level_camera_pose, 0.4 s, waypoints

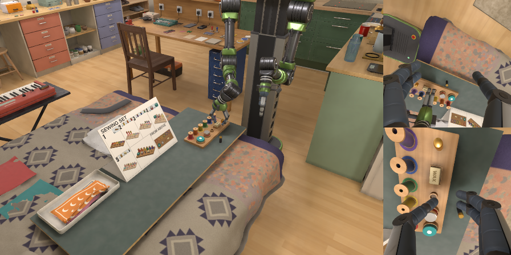R 160 950 1456, 2 100 0, 93 -2 -36, 34, tips 0 -26 145, 12 25 147, -12 25 147. L 373 785 1332, -1 100 -1, -25 -1 -97, 100, tips 0 59 146, 12 -58 146, -12 -58 146. Base. Camera 1042, -1 56 83, 100 1 0
R540737614502600500593498464034t500500500i500500500m500500500 L593696583499600499475499403100t500500500i500500500m500500500 B500500500

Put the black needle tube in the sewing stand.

R540740592500600500600500506034m500501500 Li500500501m500500501
